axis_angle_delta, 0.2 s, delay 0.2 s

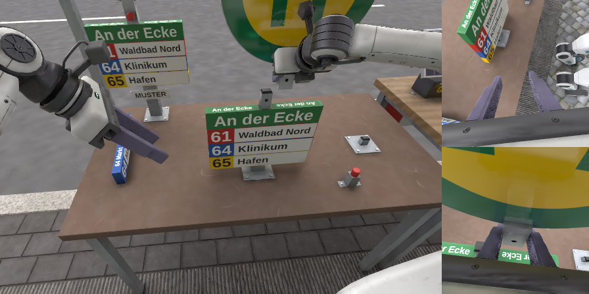R 649 -72 343, 74 -15 -65, -19 -98 1, 39. L 479 295 327, 11 -55 -83, -98 -21 1, 54. Base. Camera 103 251 664, 70 -17 -69, -26 -97 -2

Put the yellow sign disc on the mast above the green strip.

right position: -1.5 5.3 2.3; rotation: 0.13 -0.93 0.33 0.7; gripper: 2.9
left position: -0.1 0.0 0.0; rotation: -0.78 -0.62 -0.09 0.1
base: 0.0 0.0 0.0
